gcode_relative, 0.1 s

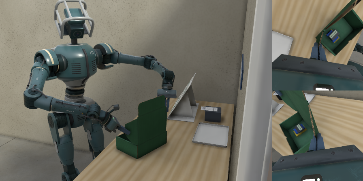R 579 -71 163, 41 68 -61, 87 -49 3, 2. L 579 246 198, 22 -31 -92, -84 -54 -2, 3. Base. Camera 1525 -946 768, -68 68 -28, 71 71 -1

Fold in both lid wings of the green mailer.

T1 G91 G1 X-2.2 Y1.6 Z-0.4 A0.3 B0.0 C-2.3 S0.3
T2 G91 G1 X-1.6 Y-1.1 Z-0.1 A-0.1 B0.0 C2.4 S7.7
